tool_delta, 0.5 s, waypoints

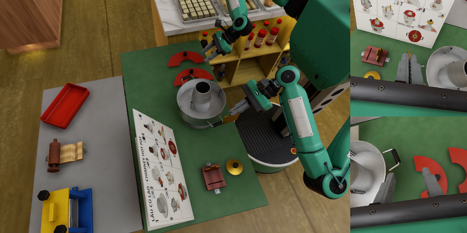R 134 742 761, -71 69 -13, -18 0 98, 50. L 202 661 390, -71 65 -25, -32 1 95, 2. Base. Camera 970, -2 87 49, 100 2 0

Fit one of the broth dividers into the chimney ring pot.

R444572569504495496500 L472611465508499494499 B500500500
